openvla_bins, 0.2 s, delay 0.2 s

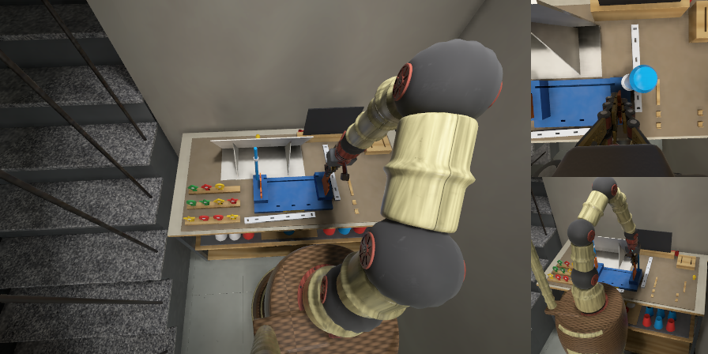R 268 -27 982, -1 30 95, 100 -5 3, 5. Base. Camera 1036, 0 -48 -88

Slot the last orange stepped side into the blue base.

128 130 131 128 128 128 0 128 128 128
